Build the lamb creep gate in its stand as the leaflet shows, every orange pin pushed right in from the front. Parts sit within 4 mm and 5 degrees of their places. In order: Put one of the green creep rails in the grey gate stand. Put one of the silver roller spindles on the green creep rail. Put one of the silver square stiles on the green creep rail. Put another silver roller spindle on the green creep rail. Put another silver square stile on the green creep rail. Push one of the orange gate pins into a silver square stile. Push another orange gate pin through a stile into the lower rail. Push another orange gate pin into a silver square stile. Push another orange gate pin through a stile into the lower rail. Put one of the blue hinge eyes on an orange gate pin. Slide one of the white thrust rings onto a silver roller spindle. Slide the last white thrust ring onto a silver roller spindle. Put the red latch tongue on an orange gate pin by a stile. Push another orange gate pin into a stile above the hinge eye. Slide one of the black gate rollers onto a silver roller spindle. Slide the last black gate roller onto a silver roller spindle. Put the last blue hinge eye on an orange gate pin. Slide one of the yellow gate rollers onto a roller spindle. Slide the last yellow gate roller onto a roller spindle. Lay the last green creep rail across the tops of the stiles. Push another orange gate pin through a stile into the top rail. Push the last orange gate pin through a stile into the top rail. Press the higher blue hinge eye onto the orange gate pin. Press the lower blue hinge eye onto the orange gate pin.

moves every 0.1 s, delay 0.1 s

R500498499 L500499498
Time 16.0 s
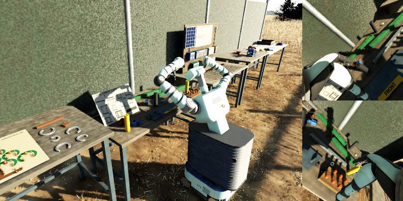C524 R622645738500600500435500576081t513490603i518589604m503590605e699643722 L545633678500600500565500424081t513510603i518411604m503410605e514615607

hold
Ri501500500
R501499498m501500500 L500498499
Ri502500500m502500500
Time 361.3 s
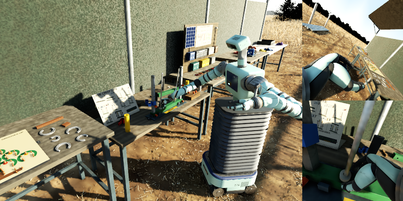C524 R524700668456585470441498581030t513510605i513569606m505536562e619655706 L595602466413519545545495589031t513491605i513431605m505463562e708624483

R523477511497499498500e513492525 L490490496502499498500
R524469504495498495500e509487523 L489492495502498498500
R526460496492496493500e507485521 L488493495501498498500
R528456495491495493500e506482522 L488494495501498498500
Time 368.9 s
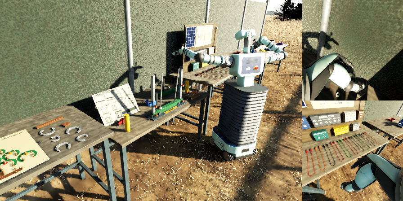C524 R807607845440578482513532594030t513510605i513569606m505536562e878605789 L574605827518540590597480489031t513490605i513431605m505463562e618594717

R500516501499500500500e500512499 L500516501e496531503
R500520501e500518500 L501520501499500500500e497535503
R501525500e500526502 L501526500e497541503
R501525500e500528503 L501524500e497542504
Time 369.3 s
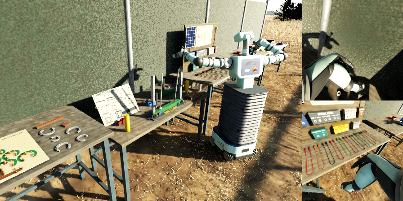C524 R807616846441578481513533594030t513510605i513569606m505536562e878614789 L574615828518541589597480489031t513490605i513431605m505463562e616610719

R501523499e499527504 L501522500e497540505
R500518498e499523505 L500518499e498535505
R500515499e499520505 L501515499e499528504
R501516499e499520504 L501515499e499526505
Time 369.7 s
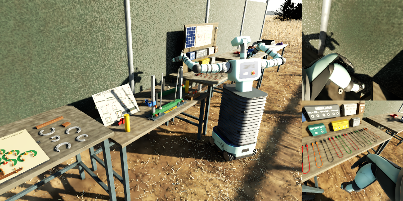C524 R807626846441578481513533594030t513510605i513569606m505536562e878625790 L574625828518541589597480489031t513490605i513431605m505463562e615626720

R501519499499500500500e499523505 L501517499e499531506
R501520500e498524506 L501519499e498533505
R501516500e499522504 L500516500e498529505
R500516498e498521505 L500516499e498528505
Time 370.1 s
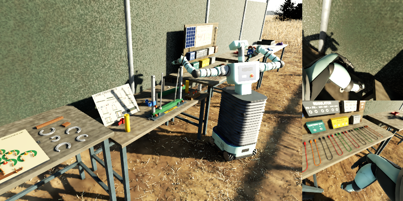C524 R807635847441578481513533593030t513510605i513569606m505536562e877636792 L574634828518541589597480489031t513490605i513431605m505463562e615639722

R500518498e498524506 L501518498e499531506
R501516499e499522505 L501515499e498528505
R501515499e499520504 L501515499e498525505
R501516498e498521504 L501515499e499527506
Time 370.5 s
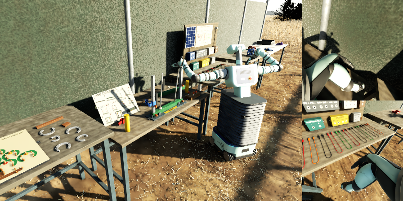C524 R807643846441578481513533593030t513510605i513569606m505536562e877646794 L574642828518541589597480489031t513490605i513431605m505463562e615652724

R501518498e498524505 L501517499e498530507
R501519499e498525504 L501518498e499532507
R501517498501500500500e498524504 L501515498e499532507
R501511497e498520505 L501509497501500500500e498527508
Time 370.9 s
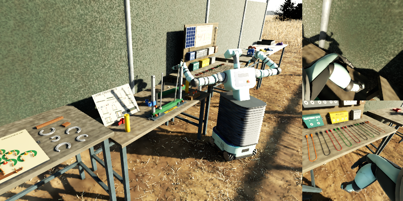C524 R807652846441578481514533593030t513510605i513569606m505536562e876657795 L574651828518541589597480489031t513490605i513431605m505463562e614667727

R501505496e498511503 L501503496e499518506
R501500496500499500500e500502498 L502499497501500500500e500507503
Re500497498 L502497498
L501498498
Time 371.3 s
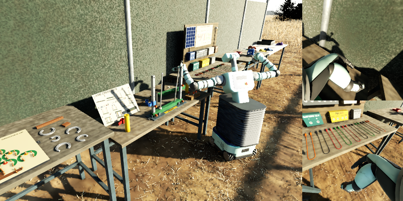C524 R807653845441579482513532594030t513510605i513569606m505536562e876660795 L574652827518540590597480489031t513490605i513431605m505463562e614672728

hold
R500500501
L500501501
L499508505497498500500
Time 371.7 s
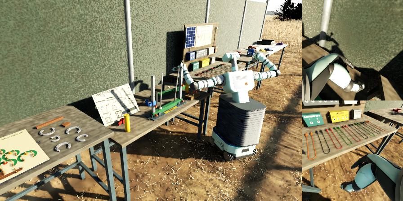C524 R807654845441578481513532594030t513510605i513569606m505536562e876659795 L574652827518540590597480489031t513490605i513431605m505463562e614672728

L497518511494495500500
L494530518490492500500
L493539523486490500500
L493543524485490500500
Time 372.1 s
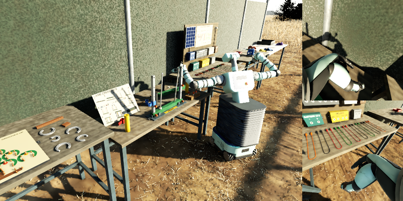C524 R807654845441578481513532594030t513510605i513569606m505536562e876659795 L572663833510550586598480500031t513490605i513431605m505463562e612665732

L492545523485491501500
L490546520484492503500
L489546517483492504500
L486545515483493505500
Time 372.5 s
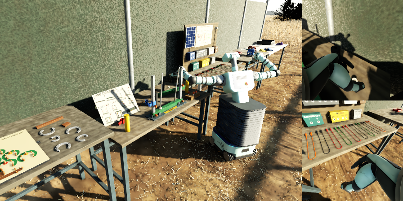C524 R807654845441578481513532594030t513510605i513569606m505536562e876660795 L567684843498569572597485518031t513490605i513431605m505463562e611653746

L483542512484495506500
L484533508487496505500
L487523504491497504500
L493511501495499503500
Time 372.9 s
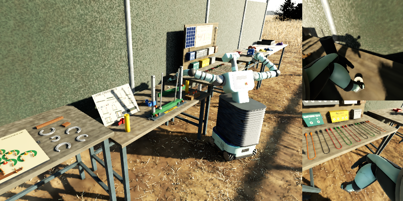C524 R807654845441578481513532594030t513510605i513569606m505536562e876660795 L560702848487583555596498527031t513490605i513431605m505463562e615640766

hold
L501498499
hold
L501501499
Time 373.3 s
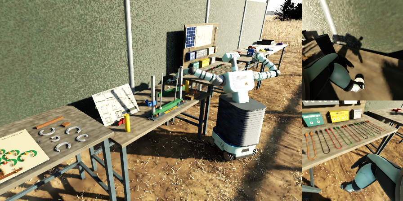C524 R807654845441578481513532594030t513510605i513569606m505536562e876660795 L558704848485584553596500527031t513490605i513431605m505463562e616640768

L501510499500499499500
L501519499
L501521500
L500519501
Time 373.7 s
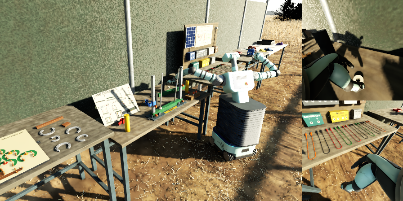C524 R807654845441578481513532594030t513510605i513569606m505536562e876660795 L559710848485584552596499528031t513490605i513431605m505463562e617640772

L500513501
L501508500
hold
hold
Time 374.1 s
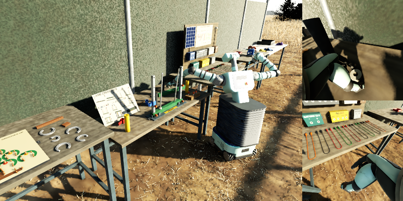C524 R807654845441578481513532594030t513510605i513569606m505536562e876660795 L559716849485584552596499528031t514490605i513431605m505463562e617641776

Lt499500500
hold
Lt499497500i499503500
Lt499495500i499505500
hold
Lt499496500i500505500
Lt499496500i500505500
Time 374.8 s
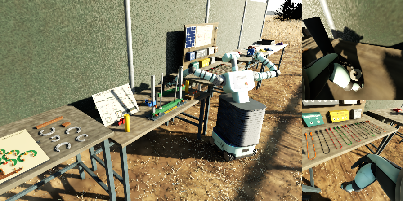C524 R807654845441578481513532594030t513510605i513569606m505536562e876660795 L559716849485584552596499528026t513487605i512434605m505463562e617641776

L501500499t499496500i500505500
Lt499496500i500505500
L500500499t499495500
Lt499495500i500505500
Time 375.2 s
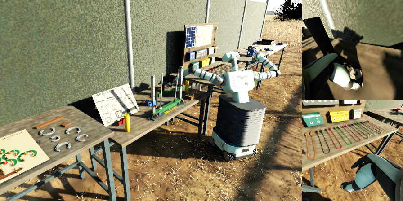C524 R807654845441578481513532594030t513510605i513569606m505536562e876660795 L559716849485584552596499528021t513484605i513438605m505463562e617641776

Lt499495500i500505500
Lt499494500i500505500
Lt499497499i500503499
Lt500493498i501507498m500500499
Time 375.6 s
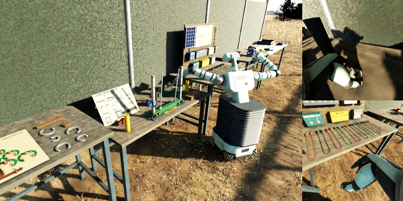C524 R807654845441578481513532594030t513510605i513569606m505536562e876660795 L559716849485584552596499528017t514481605i513440606m505464562e617641776

Lt500490497i501511497m500500497
Li501510498
Li501509498m500500497
Lm500500497
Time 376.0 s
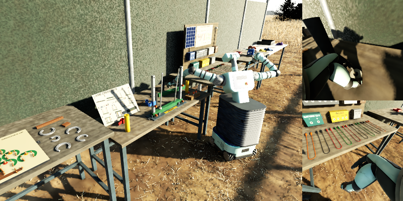C524 R807654845441578481513532594030t513510605i513569606m505536562e876660795 L559716849485584552596499528016t514481604i513442605m505463558e617641776

L500497499
L500493499
L500483499t500492499i501507499m500500497
L501472499t500495499i500504499
L501467498t500496499m500499499
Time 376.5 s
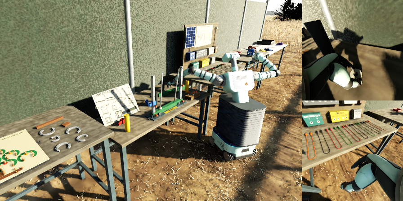C524 R807654845441578481513532594030t513510605i513569606m505536562e876660795 L558711849485584552596499528016t513480604i513441605m505463555e617640772

L501469498i500504499
L501481499m500500502
hold
L500498499
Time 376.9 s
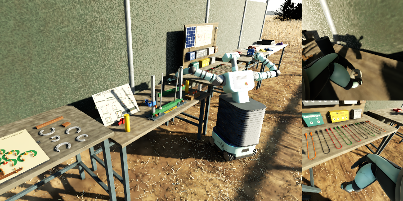C524 R807654845441578481513532594030t513510605i513569606m505536562e876660795 L559701849486584552596499528017t513481604i513441605m505463556e616639768

hold
L501496498
L501488494500501501500
L500479489500503500500
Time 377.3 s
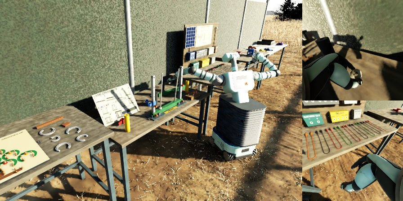C524 R807654845441578481513532594030t513510605i513569606m505536562e876660795 L559700848485584552596500528017t513481604i513441605m505463556e615640766

L500467483500505500500
L500458478501506500500e491523463
L501455476501506500500t500494499i500505499
L501454475500506501500t500493499i500506499m500500499
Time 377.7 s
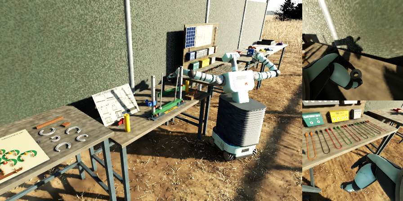C524 R807654845441578481513532594030t513510605i513569606m505536562e876659795 L558685841490584554598499520017t513481604i513441605m505463556e611649749

L501455475500506500500t500492499i501507499m500500498
L501455475500505500500t500491499i501508499
L502455475500505500500t501491498i502510498m500499498
L503454474500505500500
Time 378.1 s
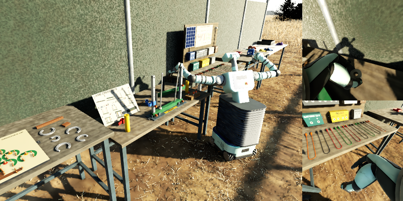C524 R807654845441578481513532594030t513510605i513569606m505536562e876659795 L558666830494583555599499512016t513480605i512441605m505463555e611657743

L503454474500505501500
L503455474500506501500m500500499
L503455474500505500500
L503454474500505500500
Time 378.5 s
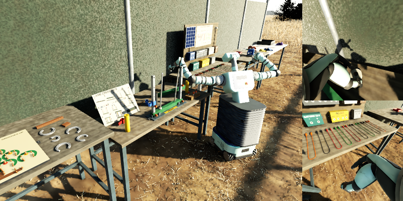C524 R807654845441578481513532594030t513510605i513569606m505536562e876659795 L559647818499583555600500503016t514480604i513441605m505462553e611656743

L504454474500505500500
L505455474500505500500
L505454474500506501500
L505454474500506501500
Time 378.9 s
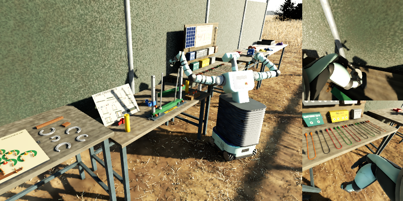C524 R807654845441578481513532594030t513510605i513569606m505536562e876659795 L560627807504583556600499495016t514480604i513441605m505462553e612649746

L507454474499506500500
L509456476500506500500
L510465483500506501500
L510476490500506501500
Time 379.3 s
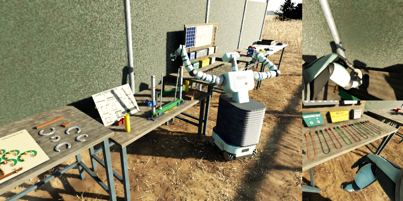C524 R807654845441578481513532594030t513510605i513569606m505536562e876659795 L563609796509583555599499485016t514480604i513441605m505462553e616635751

L506486496
L502494499500501500500t500494499i500506499
Lt500496499i500504499m500500501
Lm500500502
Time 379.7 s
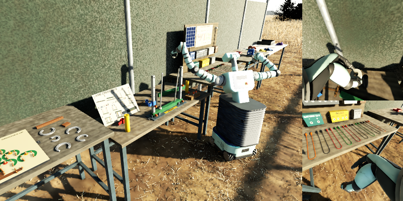C524 R807654845441578481513532594030t513510605i513569606m505536562e876659795 L565605794512583555598500480016t514480604i513441605m505462553e618632752

Lm500501503 B499500501
B494501509
B484503524
L501498495500500500500 B474504541
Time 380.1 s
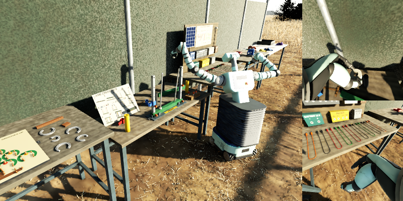C524 R805654845441578480511533594030t513510605i513569606m505536562e874659796 L564605790510583555598500482016t514481604i513441605m505463556e617632744

B465505554
B460506561
B458506564
B460505562
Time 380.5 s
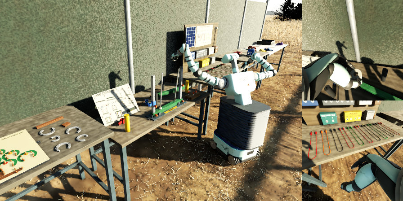C524 R788653835446579471495532595030t513510605i513569606m505536562e863659800 L560605739501583556600500499016t514481604i513441605m505463556e620632703

R502500502500500501500 B465504555
R502500502 B473504543
B483503527
hold
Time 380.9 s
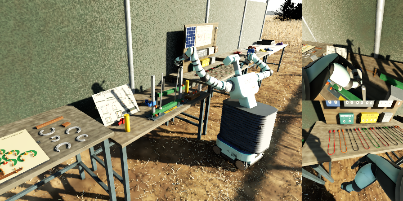C524 R774653826450578463480532593030t513510605i513569606m505536562e855660802 L564605696492583555599500514016t514481604i513441605m505463556e628632673

hold
hold
hold
hold
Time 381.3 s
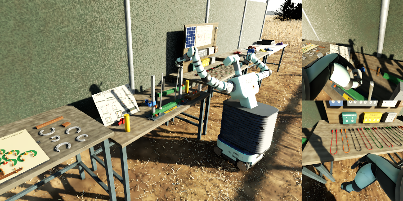C524 R773654827451578462480532592030t513510605i513569606m505536562e855660802 L563605695492583555599499515016t514481604i513441605m505463556e628632673

hold
hold
hold
hold
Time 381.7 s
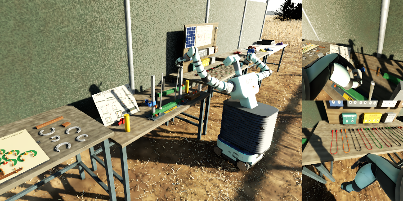C524 R774654826450578462480532593030t513510605i513569606m505536562e855660802 L564605695492583555599500515016t514481604i513441605m505463556e628632673

hold
L503506508500502500500
L504513516500505500500
L503510512m500500501
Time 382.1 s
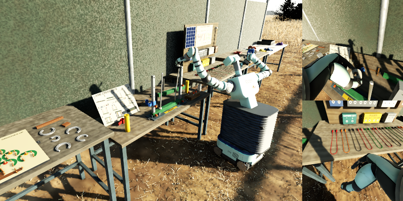C524 R774654826450578462480532593030t513510605i513569606m505536562e855660802 L564607697493583555599500513016t514481604i513441605m505463556e626636672

Lt500494499i501506499
Lt500495499i501505499m500499500
L502498499t500496500
L502499500
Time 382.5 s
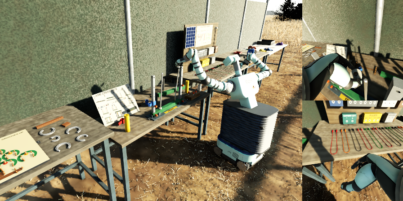C524 R774654826450578462480532593030t513510605i513569606m505536562e855660802 L565609699494583555599500511017t513481604i513441605m505463556e626637671

L504501507498500500500i500504500m500500501
L506502514497500500500t500495499
L506504513497500500500
L505505509
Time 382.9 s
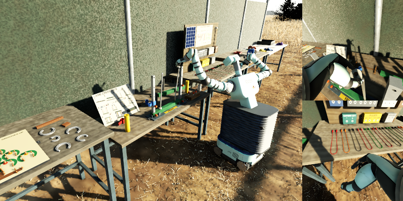C524 R774654826450578462480532593030t513510605i513569606m505536562e855660802 L566610704494585553599500511017t513481605i513441606m505463557e625638671

L503505504
L502505500
L501505499500500499500
L501505499
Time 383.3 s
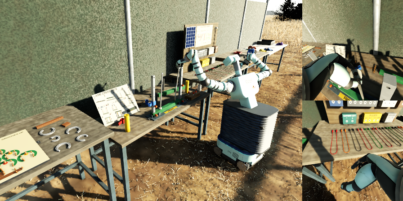C524 R774654826450578462480532593030t513510605i513569606m505536562e855660802 L567613705494585552599500511017t513481604i513440606m505463557e625641669

L501505499
L501505499
L502503499
hold
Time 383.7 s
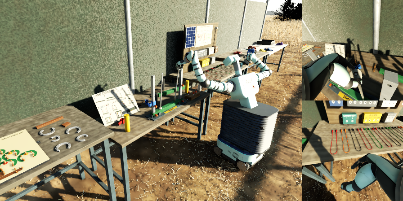C524 R774654826450578462480532593030t513510605i513569606m505536562e855660802 L567616705495586552599499511017t513481604i513440606m505463557e625643668

hold
hold
hold
hold
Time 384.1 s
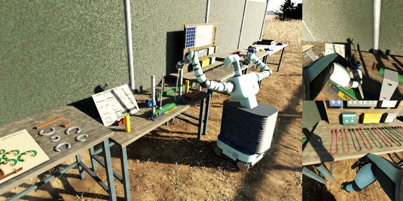C524 R774654826450578462480532593030t513510605i513569606m505536562e855660802 L567616705495585552599499511017t513481604i513440606m505463557e625643668

hold
hold
hold
hold
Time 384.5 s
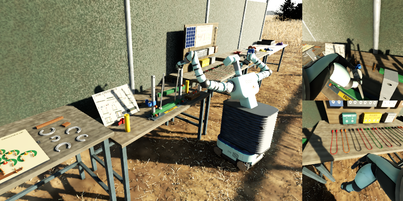C524 R774654826450578462480532593030t513510605i513569606m505536562e855660802 L567616705495585552599499511017t513481604i513440606m505463557e625643668

hold
L498511499500500501500
L495524499500500502500
L492531498
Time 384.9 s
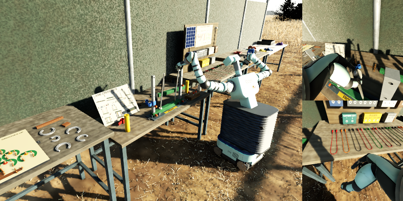C524 R774654826450578462480532593030t513510605i513569606m505536562e855660802 L566622705493585551599501511017t513481604i513440606m505463557e624649666

L490534499
L491536499
L493538499
L496541499
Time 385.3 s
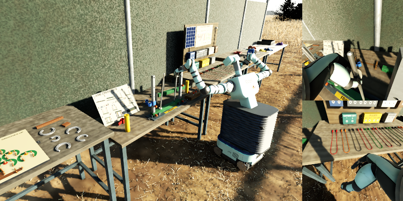C524 R774654826450578462480532593030t513510605i513569606m505536562e855660802 L561639705493585552599501511017t513481604i513440606m505463557e624662661

L499544499i501506499
L499544499
L499544499i501505499
L500545500
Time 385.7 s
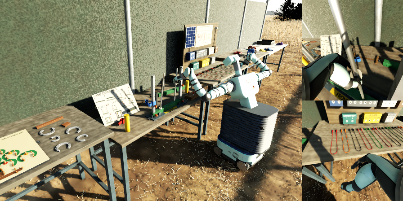C524 R774654826450578462480532593030t513510605i513569606m505536562e855660802 L560659705493585552599501511017t513481604i513441606m505463557e628678657

L499545500i500504499
L499544499
L499544499
L499545499e512536506
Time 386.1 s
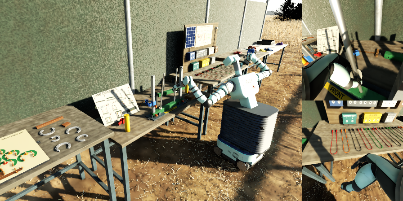C524 R774654826450578462480532593030t513510605i513569606m505536562e855660802 L560680705493585552599501511017t513481604i513441605m505463557e633693656

L499544499e513535509
L499542500e513530508
L500537499e513525507
L500525499
